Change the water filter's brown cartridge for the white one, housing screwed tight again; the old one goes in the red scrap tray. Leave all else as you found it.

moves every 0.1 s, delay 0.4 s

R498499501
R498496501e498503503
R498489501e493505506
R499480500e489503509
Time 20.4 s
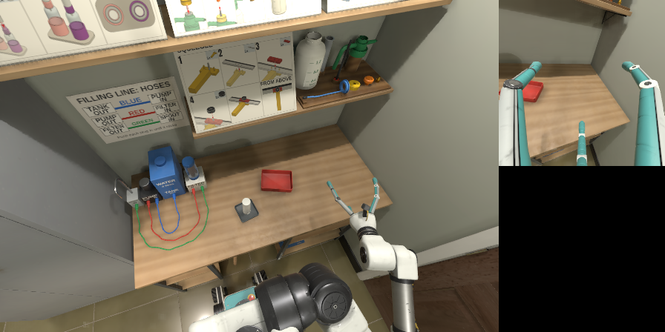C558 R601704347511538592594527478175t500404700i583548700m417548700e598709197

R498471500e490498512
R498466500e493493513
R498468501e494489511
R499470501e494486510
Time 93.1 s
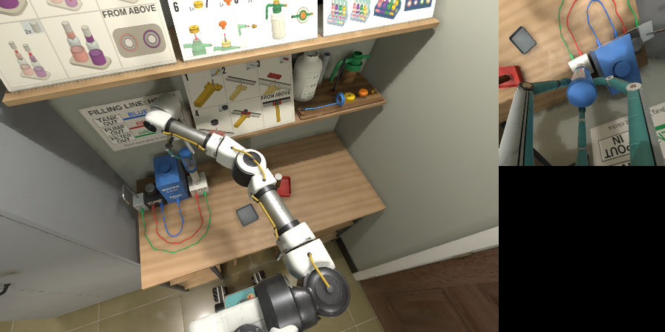C558 R426711396499600500422500562051t500469699i527516699m471517699e500652340

R500553497
R499554497
R500546498
R500535498
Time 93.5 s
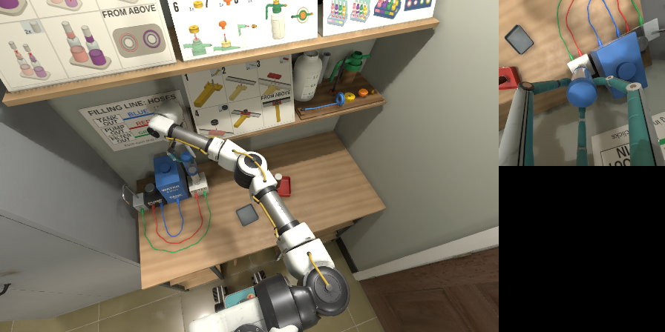C558 R427720396500600500422500562051t500469699i527516699m471517699e501657341

R500523498
R500514497
hold
hold
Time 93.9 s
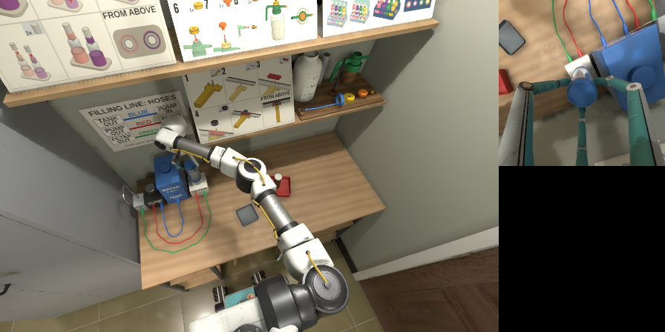C558 R426738396500600500422500562051t500469699i527516699m471517699e501666340

R499505499
hold
hold
R499505499500511500500t500520495i477488493m525485492
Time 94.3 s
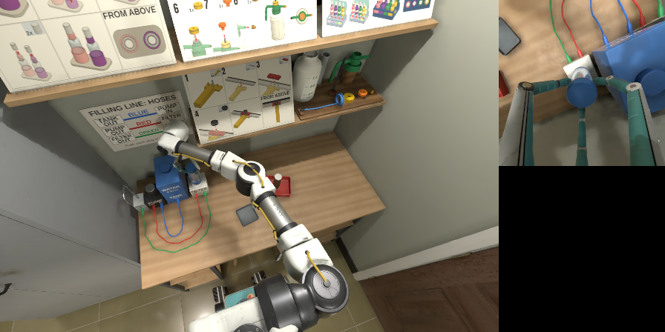C558 R426743396499600500422499562051t500469699i527516699m471517699e501669340

R499505499500524500500t500522494i475486492m528484491
R499505499499543500500t500523494i474486492e497503498
R500500498500557500500i473485491m527482491e496502499
R500500498500567500500i473486491
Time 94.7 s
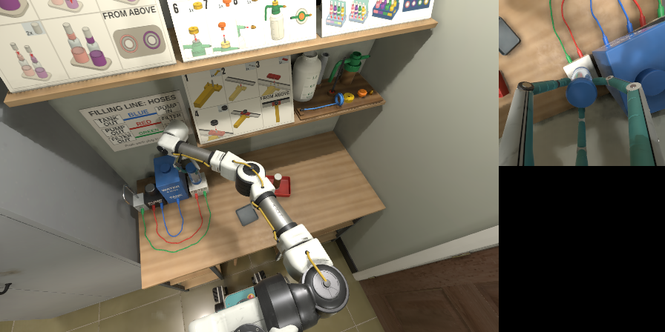C558 R426743396499600500422499562051t500468699i527515699m471516699e500669340

R500501498500571500500e497503499
R500501498500573500500
R501501498500574500500
R501501498500574500500
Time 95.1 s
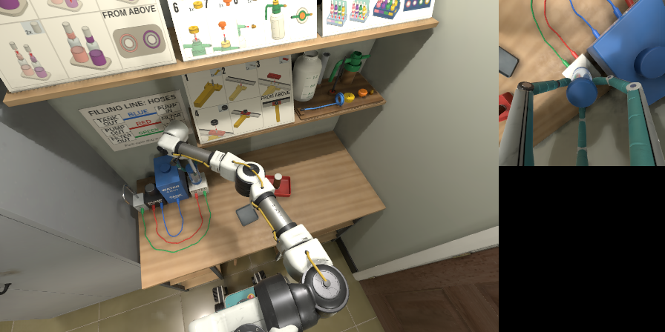C558 R426744396500600500442500582051t500469699i527515699m472517699e500670340

R501501498500574500500
R501501498500574500500e495503497
R501501498500574500500
R501501497500574500500
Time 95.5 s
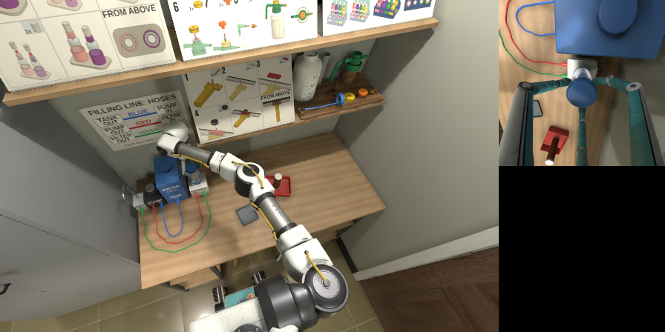C558 R426743396500600501526499597050t500469699i527515699m472517699e500670339

R501501497500570500500
R501501497500551500500
R500500497500530500500
hold
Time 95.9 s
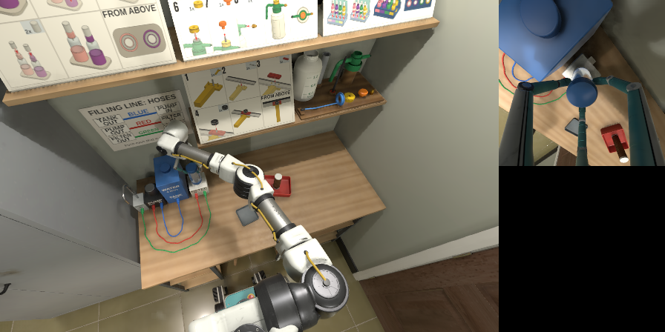C558 R426743396500600501582500557051t500469699i527515699m472517699e499672339

hold
hold
Rt500522495m526481491
R500501497t500511498i486493497m513490497
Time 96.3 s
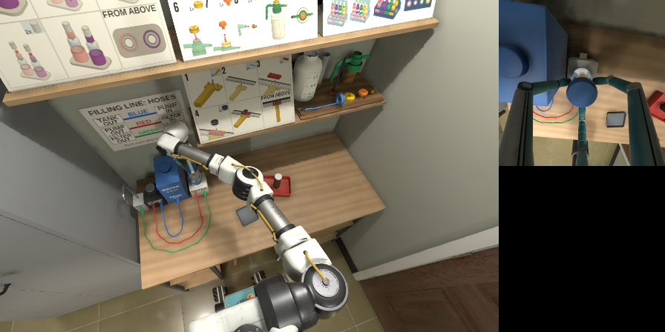C558 R426744396500600500599500488050t500469699i527515699m472517699e499674338

R500501497500499500500t500500499i500500501m500500501
R500501498500498500500t500499500i501500500m499501500
R500501498500496500500t500499500i501501500m499501500
R500500498499483500500t500499500i501501499m499501499
R500499498500463500500t500498500i502501500m498501500e498494502
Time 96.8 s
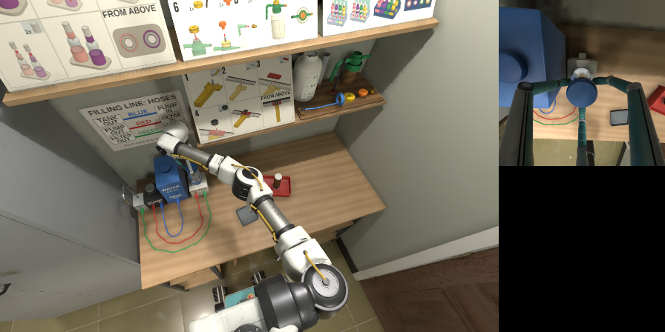C558 R426744396500600500599500484051t500469699i527515699m472517699e498674338

R500498498500444500500t500497500i503501500m497502500
R500498498500432500500m499501500
R500498498500427500500t500498500i502501500m499500500
R500499498500426500500i501502500e499493501
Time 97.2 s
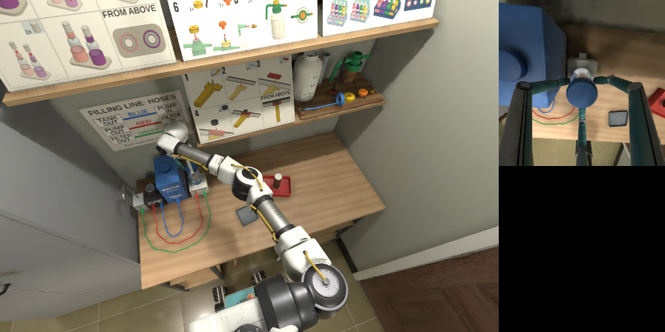C558 R426744396500600500599500490056t500466699i530516699m470518699e498674337

R499499497500426500500t500499501m499500501
R500498498500426500500
R500498498499425500500t500499500
R500498498500425500500
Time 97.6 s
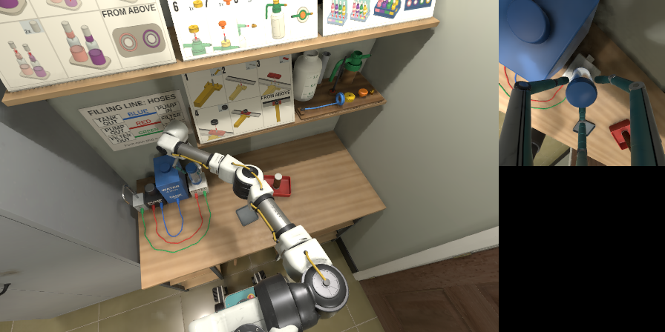C558 R426744396500600500584500554061t500463699i532517699m468520699e499672338

R500499498500425500500e497493501
R500499498500426500500
R501499498500426500500
R500499498500426500500
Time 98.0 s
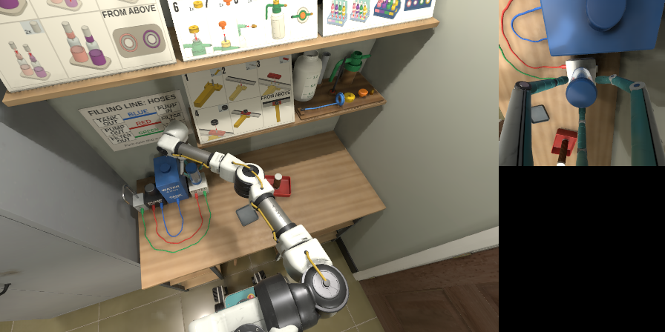C558 R426744396500600500518500598063t500462700i533519699m467520700e500671339

R500499498500425500500
R500498498500425500500
R500499498500425500500e496496498
R500499498500426499500
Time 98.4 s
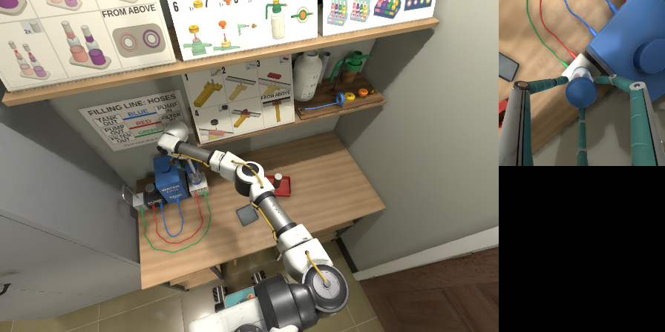C558 R426744396500600500448500586063t500462699i533519699m467520700e500669339

R500499498500426500500
R500498498500426500500
R500499497500425500500e497496499
R500499498501425500500
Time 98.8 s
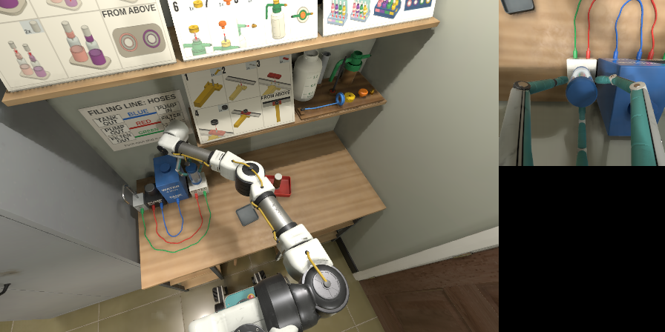C558 R426744396499600500400499510063t500462699i533519699m467520700e500668340

R500499498501425500500
R500499498500426500500
R500499498500426500500
R500499498500426500500e497498498
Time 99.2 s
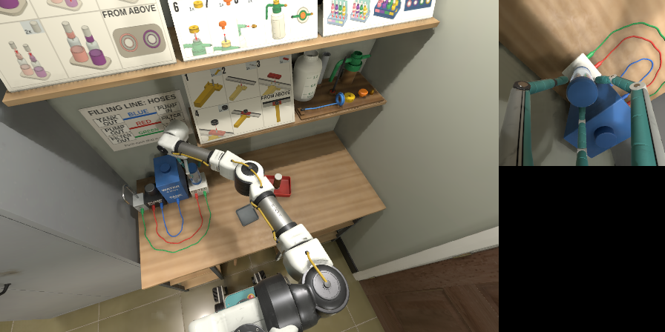C558 R426744396500600499425499434063t500462699i533519699m467520700e500668339

R500499498500425500500
R500498498500425500500
R500498498500438500500
R499498498501460500500
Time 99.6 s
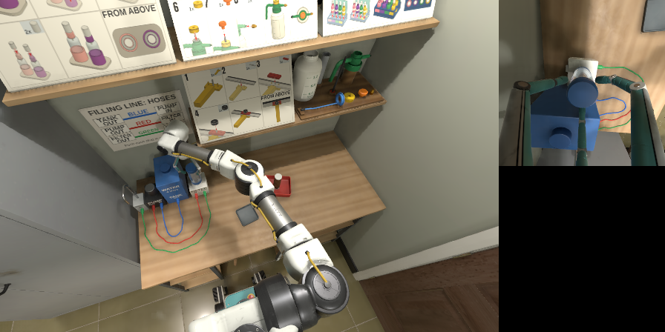C558 R426744396500600500498500400063t500462699i533519699m467520700e500667339

hold
R500499498
R500499498500498500500
hold
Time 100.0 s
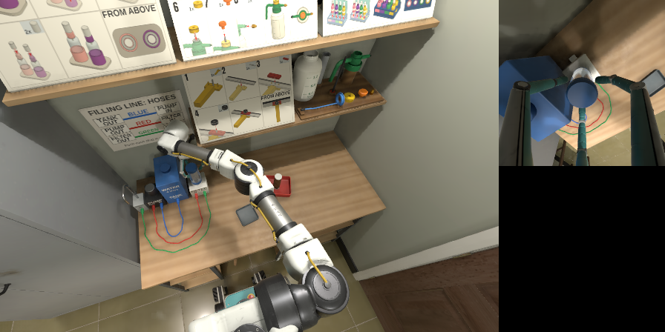C558 R426744396500600499570499429063t500462699i533519699m467520700e500666339

hold
hold
hold
hold
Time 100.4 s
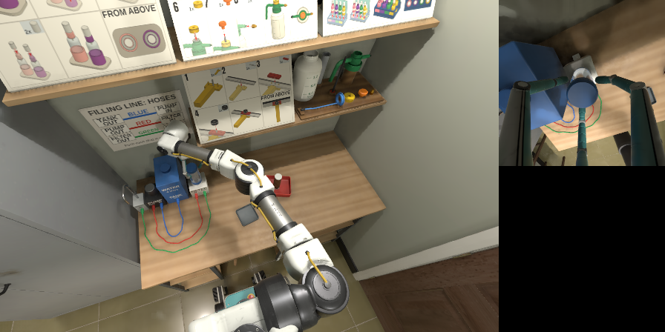C558 R426744396500600500581500442063t500462699i533519699m467520700e500666340

R500499497
R501499497
hold
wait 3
Rt500502501i498499501m502498500
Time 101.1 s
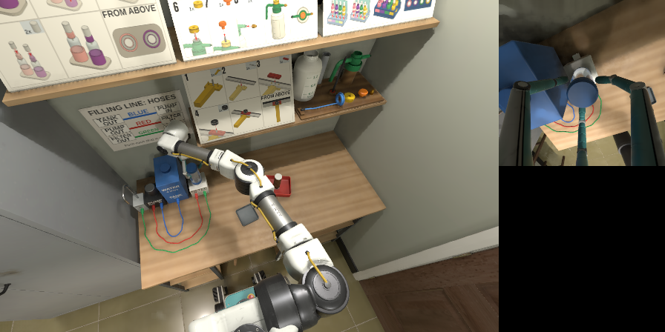C558 R426744396500600500582500442063t500462699i533519699m467520700e500666340

R500498498500501500500t500508501i496498501m504497500
R500498498500502500500t500505500i496498500m504497500
Rt500506500i495497500m505497500
R500499498500504500500t500502500i499499500m501499500e497498498
R500499498500509500500t500517496i481489495m518489495e497497498
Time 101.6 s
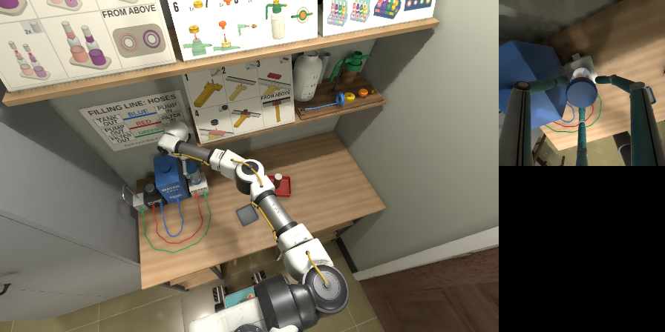C558 R427744396500600500581500442063t500462699i533519699m467519700e500667340

R500499498500527500500t500531490i463479486m536479486
R500499498500548500500t500539485i454474479m545473479
R500498497500563500500t500535488i457476482m542475482
R501498497500571500500t500532489i459478483m539476483e497501499
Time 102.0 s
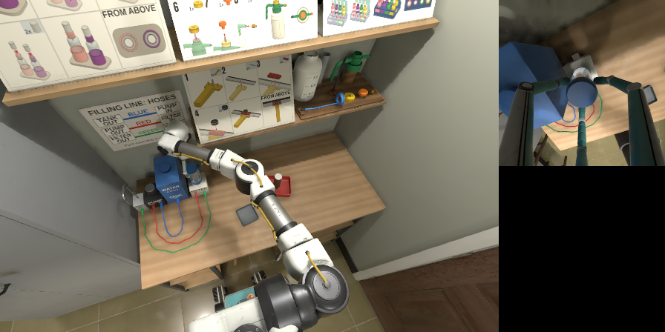C558 R427744396500600500580500439054t500467700i529517700m471517700e500666340

R501498496500573500500t500531490i460478483m538476484
R500498496500574500500
R500498496500574500500m539476484
R500498496500574500500e495503498
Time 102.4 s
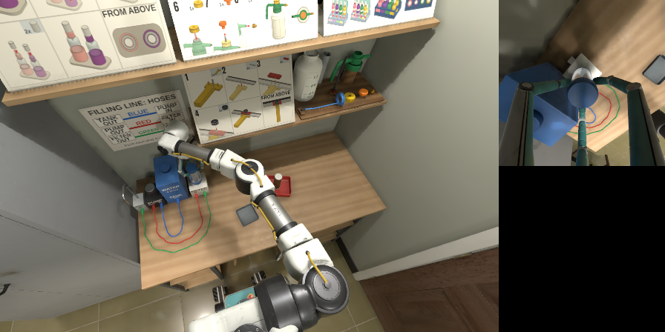C558 R427744396500600500540500409050t500470699i528516699m473517699e501666339

R499498497500574499500i459478483m540476483e495500496
R499498497500575499500
R499498497501575499500
R499498497501575500500
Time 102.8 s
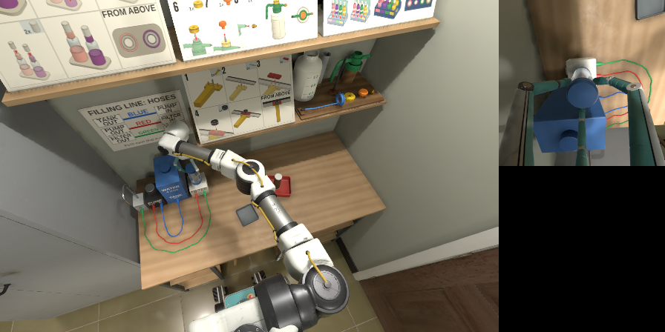C558 R427744396500600499471499404050t500470699i527516699m472516699e501667340

R499498497501574500500
R499498497500574500500e496501496
R499498498500574500500
R499498498500574500500
